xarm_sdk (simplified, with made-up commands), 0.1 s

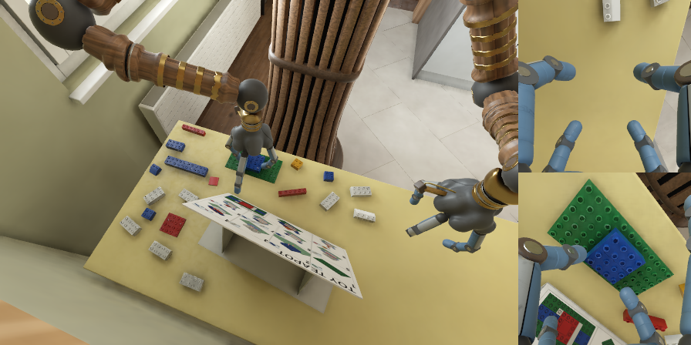R 397 -82 752, 10 0 -100, 0 100 0, 71, tips 0 -45 178, 126 0 172, 0 45 178, -125 0 173. L 450 461 844, -1 0 -100, -70 -71 0, 106, tips 0 63 179, 63 0 179, 0 -63 179, -63 0 179. Base. Camera 785 94 1493, -43 -16 -89, -35 94 0
right.set_servo_cartesian([397.5, -82.0, 752.3, 179.9, 5.7, 179.9])
right.set_gripper_position(308)
right.move_thumb(0.0, -45.2, 178.1)
right.move_index(126.1, -0.1, 172.2)
right.move_middle(-0.2, 45.2, 177.8)
right.move_ring(-124.6, 0.1, 172.6)
left.set_servo_cartesian([450.1, 461.3, 843.8, 179.9, 0.4, -44.7])
left.set_gripper_position(460)
left.move_thumb(0.0, 62.7, 178.7)
left.move_index(62.7, 0.0, 179.2)
left.move_middle(-0.1, -62.6, 179.1)
left.move_ring(-62.5, 0.0, 179.1)
base.move(0.0, 0.0, 0.0)

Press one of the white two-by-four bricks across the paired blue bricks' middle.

right.set_servo_cartesian([406.1, -102.5, 788.8, 180.0, 5.2, 176.9])
right.set_gripper_position(328)
right.move_thumb(0.0, -46.6, 178.3)
right.move_index(141.1, -0.2, 161.2)
right.move_middle(-0.2, 47.2, 178.8)
right.move_ring(-140.6, 0.1, 161.6)
left.set_servo_cartesian([450.0, 461.3, 843.6, 180.0, 0.4, -44.7])
left.set_gripper_position(461)
left.move_index(63.0, 0.0, 179.2)
left.move_middle(-0.1, -62.9, 179.2)
left.move_ring(-62.8, 0.0, 179.2)
base.move(-0.1, -0.1, 0.0)
